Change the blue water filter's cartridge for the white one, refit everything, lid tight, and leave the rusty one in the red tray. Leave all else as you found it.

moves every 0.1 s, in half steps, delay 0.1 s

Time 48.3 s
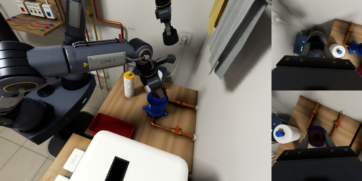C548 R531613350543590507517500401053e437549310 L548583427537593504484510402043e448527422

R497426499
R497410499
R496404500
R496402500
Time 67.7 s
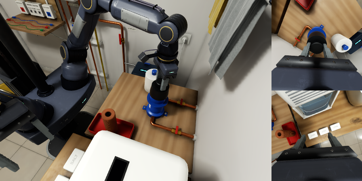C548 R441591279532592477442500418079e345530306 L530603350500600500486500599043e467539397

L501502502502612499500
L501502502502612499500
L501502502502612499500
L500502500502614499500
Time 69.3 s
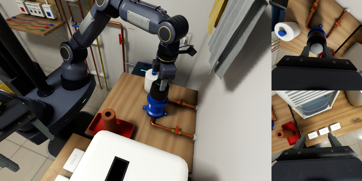C548 R441591279532592477442500418079e345530306 L530604350500600500498500400043e478545408

L498502501500602500500
L498502501500568500500
L498502501500526500500
hold
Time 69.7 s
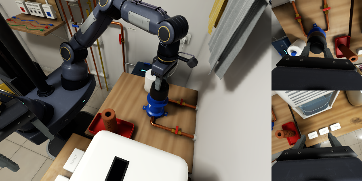C548 R441591279532592477442500418079e345530306 L530604350500600500435500424043e480547410

hold
L498498501
hold
hold
hold
L498498501500500500511
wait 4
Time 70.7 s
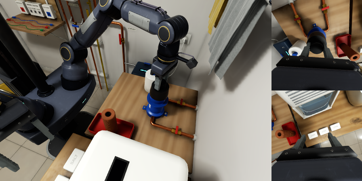C548 R441591279532592477442500418079e345530306 L530604350500600500434500425043e480547410

hold
L498500501500498500500
L498500501500478500500
L499502503500452500500
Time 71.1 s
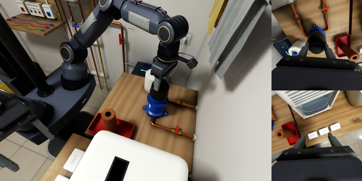C548 R441591279532592477442500418079e345530306 L530604350500600500435500424054e480547410

L499500503500422500500
L497498502500402500500
L498498501499392498500
L498498501499390498500
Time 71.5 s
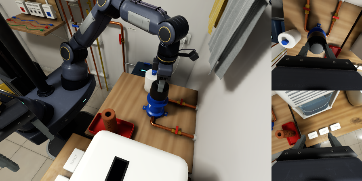C548 R441591279532592477442500418079e345530306 L530604350500600500490500400054e478546409

L498498501500390500500
L498498501500392500500
L498498501500388500500
L498498501500388500500
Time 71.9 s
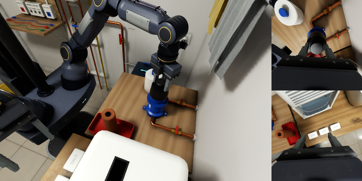C548 R441591279532592477442500418079e345530306 L530604350500600500566500425054e475544406

L498498501500390500500
L498498501500388500500
L499498503500390500500
L498498501499388498500
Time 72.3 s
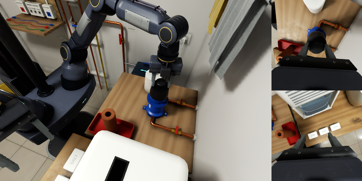C548 R441591279532592477442500418079e345530306 L530604350500600500600500498054e473542403

L498498501499390498500
L497498502500392500500
L498498501500390500500
L498500501500390500500
